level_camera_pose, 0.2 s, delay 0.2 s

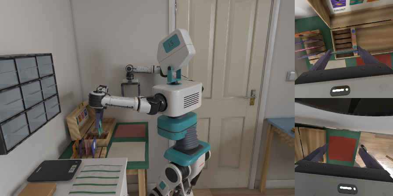R -156 439 1622, 0 100 0, 100 0 -3, 128. L -375 543 1310, -21 98 0, -1 0 100, 108. Base. Camera 700, -1 27 96, 100 3 0
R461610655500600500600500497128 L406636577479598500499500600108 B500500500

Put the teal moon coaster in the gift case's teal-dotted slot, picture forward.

L406635577473596500499500600101
